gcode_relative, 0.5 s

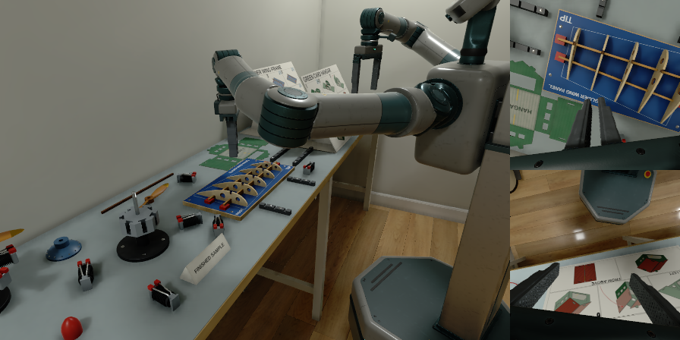R 443 -99 189, 0 0 -100, 0 100 0, 128. L 474 550 83, 4 -5 -100, -71 70 -6, 12. Base. Camera -282 1116 433, 69 -60 -40, -66 -75 -2

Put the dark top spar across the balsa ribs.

T2 G91 G1 X48.6 Y106.1 Z-0.6 A-2.3 B-3.2 C34.2 S12.4
